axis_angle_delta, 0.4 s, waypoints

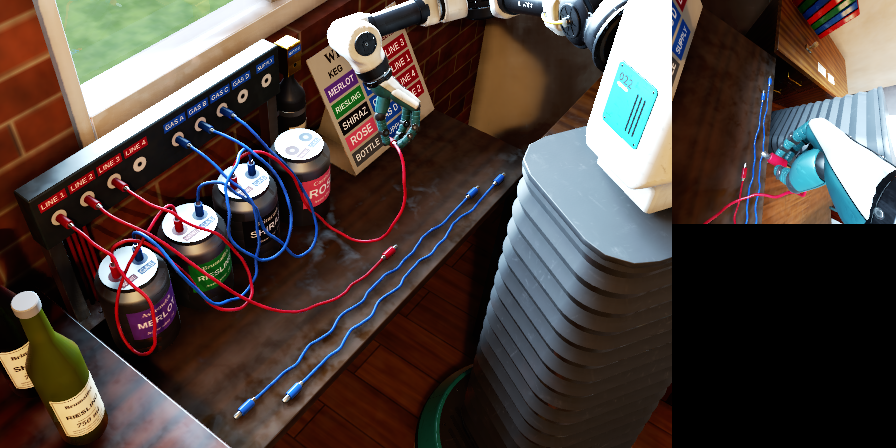R 265 -377 244, 22 32 -92, -97 9 -21, 10, tips 14 35 124, 21 60 126, 4 61 125, -13 55 122, -27 55 109. Base. Camera 788 654 1187, -25 -65 -72, -93 36 1

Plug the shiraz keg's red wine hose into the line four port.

position: 7.3 2.1 6.1; rotation: 0.07 -0.91 0.41 18.5; gripper: 0.0; thumb: 0.3 1.9 -0.7; index: -0.1 -1.5 -0.5; middle: 0.0 -0.6 -0.3; ring: 0.0 -0.2 -0.1; little: 0.0 0.0 0.0
base: 0.0 0.0 0.0
